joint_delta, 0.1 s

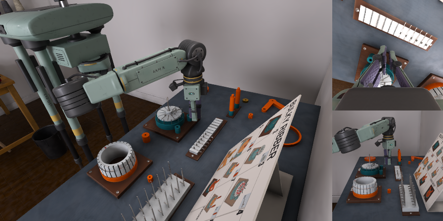R joints 48 105 -78 110 108 -95 43, 668 80 77, 1 1 -100, 38 -93 0, 6. Torso joints 579. Base. Camera 983 -438 516, -55 62 -55, 79 60 -11

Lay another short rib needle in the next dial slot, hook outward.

R472504451412483516607502 B500500500
